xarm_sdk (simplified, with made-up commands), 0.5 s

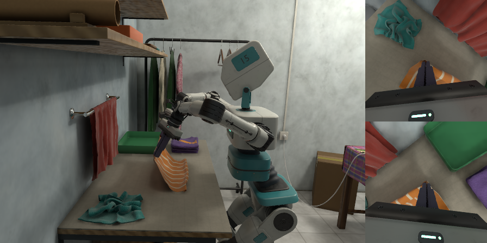R 513 -291 900, 45 0 -89, -60 -74 -30, 2. L 515 112 902, 45 0 -89, 60 -74 30, 2. Base. Camera 397 1457 1349, 0 -98 -20, -100 0 3
right.set_servo_cartesian([513.0, -291.3, 900.2, -161.6, -19.7, -45.2])
right.set_gripper_position(14)
left.set_servo_cartesian([515.2, 112.0, 901.6, 161.5, -19.7, 45.1])
left.set_gripper_position(16)
base.move(0.0, 0.0, 0.0)

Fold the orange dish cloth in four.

right.set_servo_cartesian([566.4, -291.4, 868.9, -159.9, -21.2, -45.8])
right.set_gripper_position(35)
left.set_servo_cartesian([568.3, 112.5, 869.1, 159.7, -21.5, 45.8])
left.set_gripper_position(0)
